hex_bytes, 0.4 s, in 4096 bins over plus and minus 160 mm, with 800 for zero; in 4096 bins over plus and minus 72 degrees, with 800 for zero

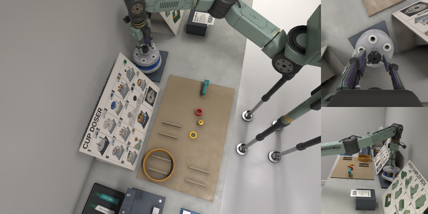R -131 791 639, 0 100 0, -62 0 -78, 45. Base. Camera 961, -6 92 38, 100 7 0

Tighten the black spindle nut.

7FD7FF8078037F93B5C65800800800
